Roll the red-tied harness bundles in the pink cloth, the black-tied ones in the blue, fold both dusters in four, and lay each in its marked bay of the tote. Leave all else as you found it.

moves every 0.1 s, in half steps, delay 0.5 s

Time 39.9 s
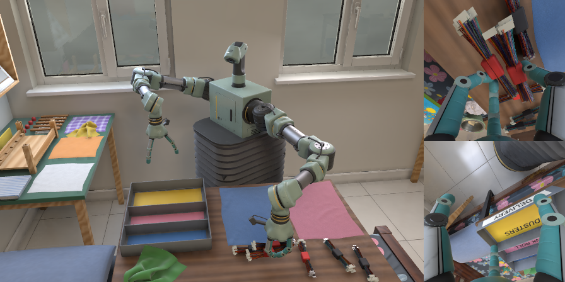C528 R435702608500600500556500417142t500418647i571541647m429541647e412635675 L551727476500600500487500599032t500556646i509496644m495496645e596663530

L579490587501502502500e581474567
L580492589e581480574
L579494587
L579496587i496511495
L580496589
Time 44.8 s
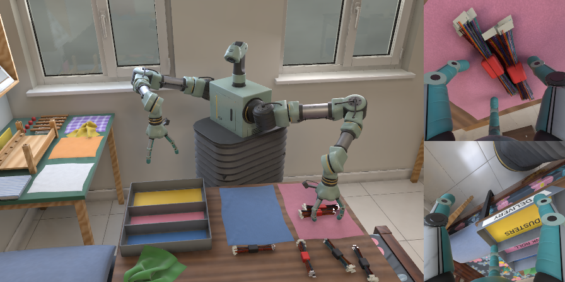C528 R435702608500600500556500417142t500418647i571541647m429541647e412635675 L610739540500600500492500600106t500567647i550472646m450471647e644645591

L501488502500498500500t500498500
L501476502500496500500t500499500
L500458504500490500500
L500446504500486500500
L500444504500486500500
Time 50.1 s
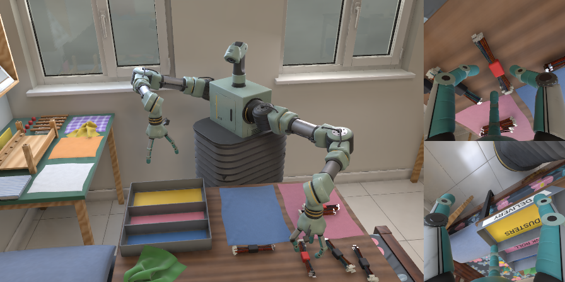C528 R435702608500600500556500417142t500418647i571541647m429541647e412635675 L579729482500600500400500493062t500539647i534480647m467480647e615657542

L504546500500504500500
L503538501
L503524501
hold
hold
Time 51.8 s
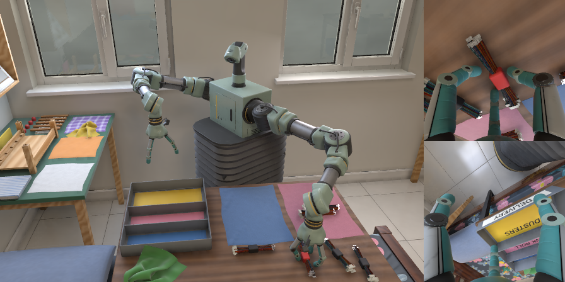C528 R435702608500600500556500417142t500418647i571541647m429541647e412635675 L579739482500600500400500495048t500531647i528484647m472484647e613658540

Lt500495500i495503500m504503500
Lt500499500m505503500
Lt500501500i495503500m505503500
Li495503500m505503500
Li495503499m505504499
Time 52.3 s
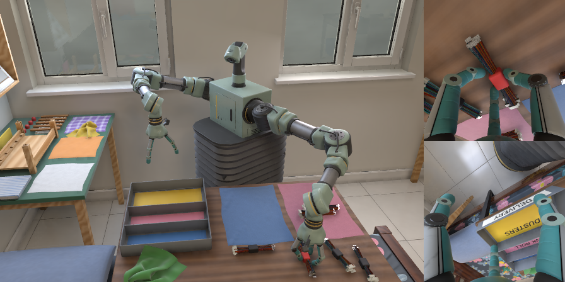C528 R435702608500600500556500417142t500418647i571541647m429541647e412635675 L579739482500600500400500495035t500525647i523487647m478487647e613658540

Li494503499m506504499
Li495503499
Li495503500m505503500
Li496504500m505504500
Li495504499m505504499
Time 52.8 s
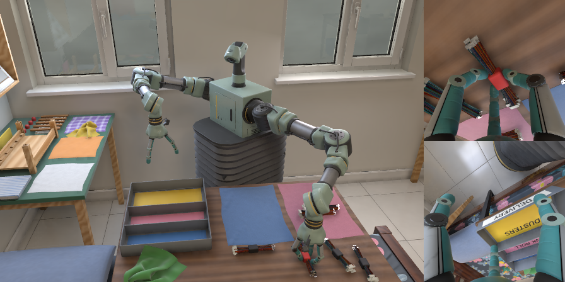C528 R435702609500600500556500417142t500418647i571541647m429541647e412635675 L580739482500600500400500495027t500525647i517490647m483490647e613658540

L499498503i494504499m506504499
Li494504499m506504499
Li495504499
Li495505499m506504499
Lt500494498i495504497m505504497
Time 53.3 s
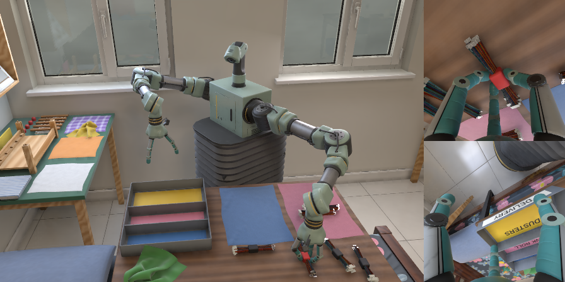C528 R435702609500600500556500417142t500418647i571541647m429541647e412635675 L579739482500600500400500495021t500526647i512492648m488492648e613658540

Lt500488496i490507493m510507493
Lt500483493i484511488m516510488
Li484511488m516511488
Lm515510489
hold
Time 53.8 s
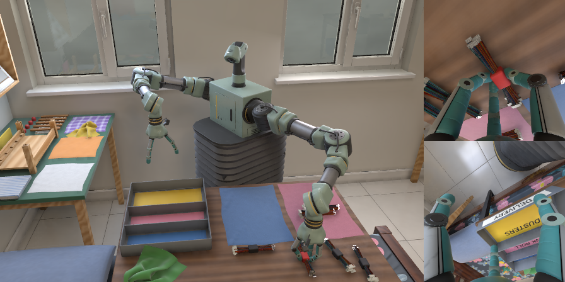C528 R435702609500600500556500417142t500418647i571541647m429541647e412635675 L579739482500600500400500495014t500527648i507494648m493495648e613658540

hold
L501484502
L502468503500502500500
L502448503500504500500e509500506
L504436507500506500500
L506436510498516501500
L509444518500526500500
L515456531500538500500
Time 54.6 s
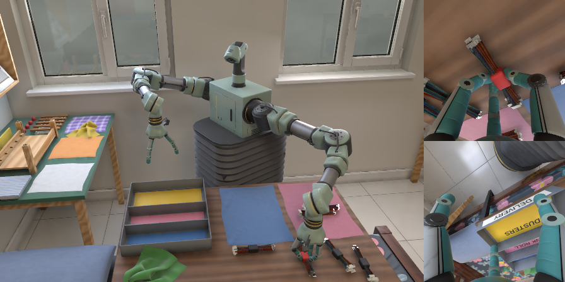C528 R435702608500600500556500417142t500418647i571541647m429541647e412635675 L579739482500600500400500495011t500526647i506495646m495495646e613658541

L521462544500544500500
L528468558500548500500
L534470571500550500500
L537472581500550500500e552476559
L539476587500550500500
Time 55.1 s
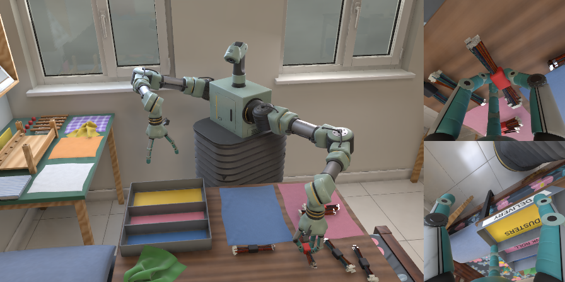C528 R435702609500600500556500417142t500418647i571541647m429541647e412635675 L581728484500600500400500507011t500526647i506495646m495495646e617656544

L541480590500550500500
L541484590500550500500
L539488587501550502500
L537490583503550501500
L534494578503550501500e533480562
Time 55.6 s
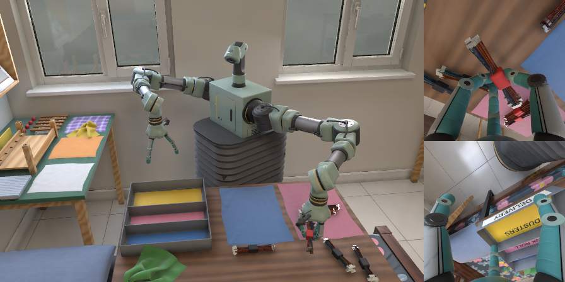C528 R435702609500600500556500417142t500418647i571541647m429541647e412635675 L586723495500600500407500535011t500526647i506495646m495495646e626651554

L534498576502550499500e529484560
L532502572500550500500e530490562
L534504571500550500500
L534508571500550500500
L534510571500550500500
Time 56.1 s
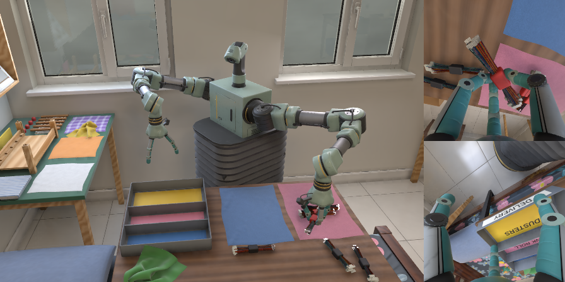C528 R435702609500600500556500417142t500418647i571541647m429541647e412635675 L594721513500600500426500567011t500526647i506495646m495495646e635645568

L532514572500550500500
L532516572501550502500
L531520570501550502500e514490560
L531522568501548502500e513494558
L526520559500540500500e510496548
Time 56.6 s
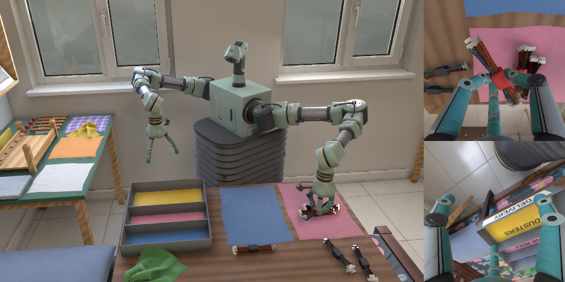C528 R435702608500600500556500417142t500418647i571541647m429541647e412635675 L600722525500600500449500586011t500526647i506495646m495495646e640643581

L520516546500532500500e508496538
L512508530500520500500e504498521
hold
hold
L502498503
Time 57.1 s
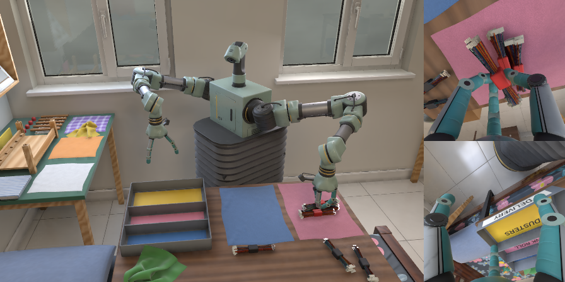C528 R435702609500600500556500417142t500418647i571541647m429541647e412635675 L606726538499600500480500598011t500526647i506495646m495495646e643640593

hold
hold
hold
L499502503
L499508503
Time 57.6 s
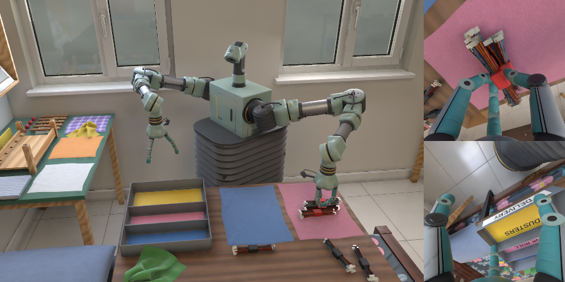C528 R435702608500600500556500417142t500418647i571541647m429541647e412635675 L608728543499600500492500600011t500526647i506495646m495495646e644640596

L499518503
L499524503
L498524501
L498520501
L499510503499500498500
L499504503
hold
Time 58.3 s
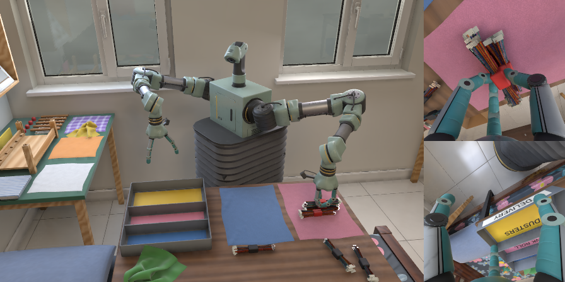C528 R435702608500600500556500417142t500418647i571541647m429541647e412635675 L608730543499600500492500600011t500526647i506495646m495495646e644641595

hold
hold
hold
L501498502t500487495i489508492m511508492
Lt500497498i504499498m496499498
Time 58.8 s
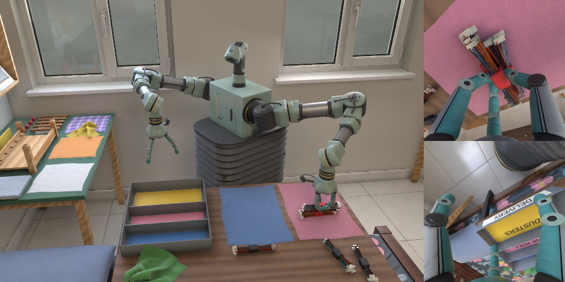C528 R435702608500600500556500417142t500418647i571541647m429541647e412635675 L607733543500600500492500600011t500526647i506495646m495495646e644643594

Lt500509499i522489500m478489500
Lt500513500i523489501m477489501
Lt500514500i527486501m471486501
Lt500507500i515492500m485492500
Lt500502500i507496500m493496500
Lt500499500
hold
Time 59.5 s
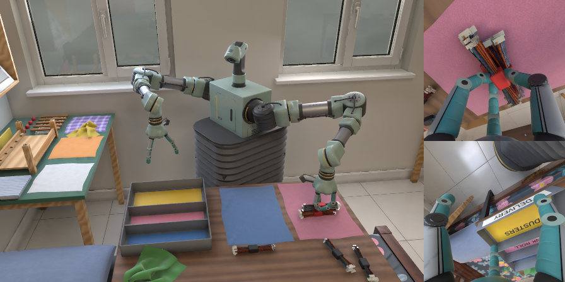C528 R435702608500600500556500417142t500418647i571541647m429541647e412635675 L607733543500600500492500600037t500533646i520488646m480488646e644643594

hold
hold
hold
hold
hold
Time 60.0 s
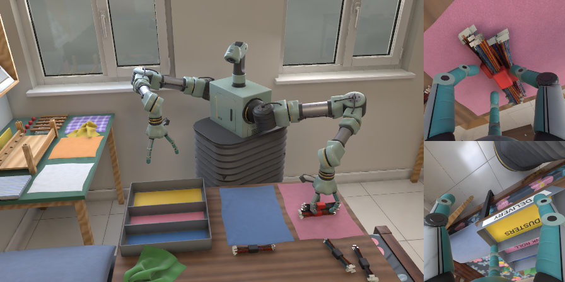C528 R435702608500600500556500417142t500418647i571541647m429541647e412635675 L607733543500600500492500600063t500539647i534480647m466480646e644643594

L501488502
L501478502
L500462500e498484508
L498452501e498480511
L498452501
L500458500
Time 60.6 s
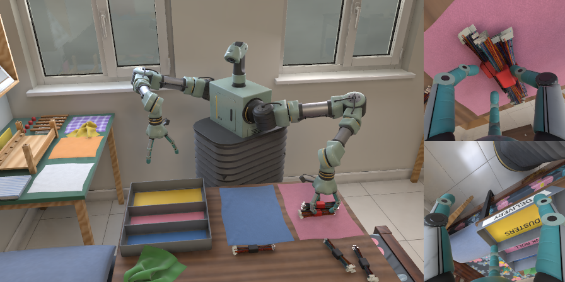C528 R435702608500600500556500417142t500418647i571541647m429541647e412635675 L607733543500600500492500600063t500539647i534480647m466481647e644643594

L501472502
hold
hold
hold
hold
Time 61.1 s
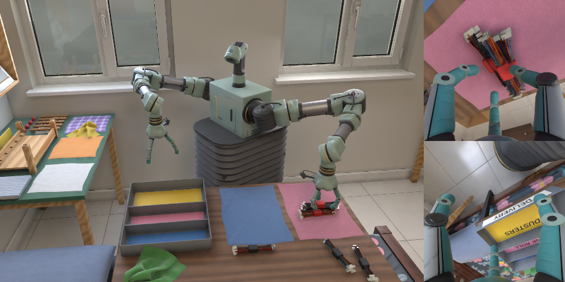C528 R435702609500600500556500417142t500418647i571541647m429541647e412635675 L607727543500600500492500600063t500539647i534480647m466481647e643639596

L500494496500494500500
L500492486500484500500
L501488471500472500500
L500486460500462500500
L500484452500454500500e495514463
L499486451500450500500
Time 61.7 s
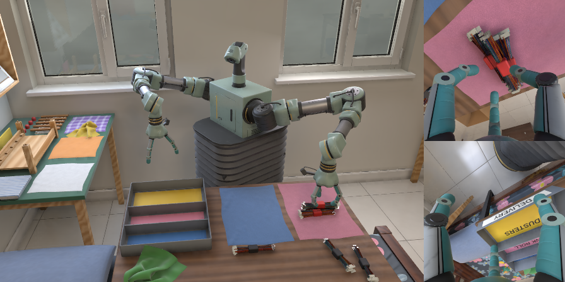C528 R435702608500600500556500417142t500418647i571541647m429541647e412635675 L607724542500600500491500600063t500539647i534480647m466481647e643638597

L501488450500448500500
L500488448498448501500
L500490448498448501500
L500492448498450501500
L502494447500450500500e490520454
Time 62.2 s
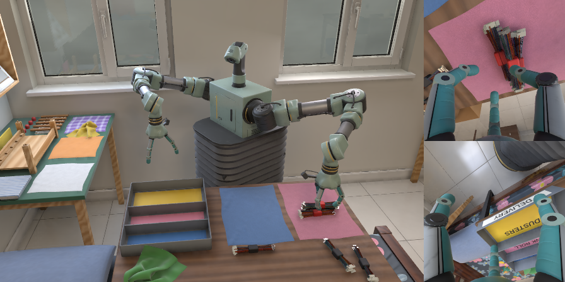C528 R435702608500600500556500417142t500418647i571541647m429541647e412635675 L607722535500600500468500595063t500539647i534480647m466481647e642639591

L502494447500450500500
L500494445499448498500
L502496447499448498500
L499498446499448498500
L502498447500450500500
